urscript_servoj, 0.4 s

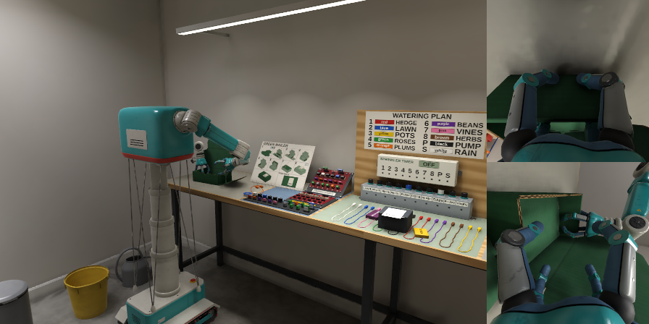R joints 46 35 -64 68 139 -50 -54, 471 -57 957, -6 93 -37, 66 31 68, 92, tips 0 -53 123, 53 0 123, 0 52 123, -53 0 123. L joints 49 27 -60 76 -120 77 100, 476 130 876, 1 -13 -99, 65 75 -9, 35, tips 0 27 121, 27 0 121, 0 -22 122, -22 0 122. Torso joints 590. Base. Camera -1204 -1672 1454, 75 63 -20, 64 -77 -2
servoj([0.8042, 0.6121, -1.1143, 1.1908, 2.4175, -0.8682, -0.9430]) # right
rq_move(69) # right
set_thumb([0.000, -0.053, 0.123]) # right
set_index([0.053, 0.000, 0.123]) # right
set_middle([0.000, 0.052, 0.123]) # right
set_ring([-0.053, 0.000, 0.123]) # right
servoj([0.8532, 0.4743, -1.0394, 1.3203, -2.0917, 1.3376, 1.7487]) # left
rq_move(184) # left
set_thumb([0.000, 0.027, 0.121]) # left
set_index([0.027, 0.000, 0.121]) # left
set_middle([0.000, -0.022, 0.122]) # left
set_ring([-0.022, 0.000, 0.122]) # left
set_torso([0.590])
set_base([0.000, 0.000, 0.0000])

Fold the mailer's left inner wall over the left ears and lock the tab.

servoj([0.7910, 0.5888, -1.1070, 1.1321, 2.4256, -0.9028, -0.9789]) # right
rq_move(54) # right
set_thumb([0.000, -0.059, 0.122]) # right
set_index([0.054, 0.000, 0.123]) # right
set_middle([0.000, 0.053, 0.123]) # right
set_ring([-0.066, 0.000, 0.121]) # right
servoj([0.8559, 0.4724, -1.0421, 1.3079, -2.0947, 1.3424, 1.7465]) # left
rq_move(250) # left
set_thumb([0.000, 0.016, 0.117]) # left
set_index([0.008, 0.000, 0.113]) # left
set_middle([0.000, 0.001, 0.110]) # left
set_ring([0.000, 0.000, 0.111]) # left
set_base([0.000, 0.000, 0.0002])
